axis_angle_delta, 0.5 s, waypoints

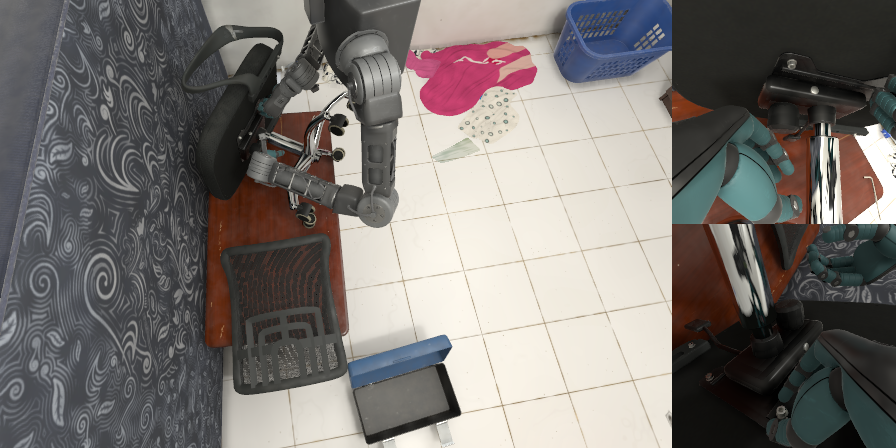R 281 -97 687, 46 -66 -59, 63 71 -31, 11, tips 15 29 124, 15 65 126, 6 44 74, -10 40 66. L 288 92 666, -69 -38 -62, -73 42 55, 22, tips 15 -29 124, 21 -66 126, 4 -66 125, -12 -66 122. Base. Camera 322 795 1839, -12 -32 -94, -95 32 1

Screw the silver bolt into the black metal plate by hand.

right position: 0.3 0.1 0.0; rotation: -0.76 0.65 -0.09 25.3; thumb: 0.0 0.0 0.1; index: 0.0 0.0 0.0; middle: 0.0 0.0 0.0; ring: 0.0 0.0 0.0
left position: 0.0 0.1 0.0; thumb: 0.0 0.0 0.0; index: 0.0 0.0 0.0; middle: 0.0 0.0 -0.1; ring: 0.0 0.1 0.0
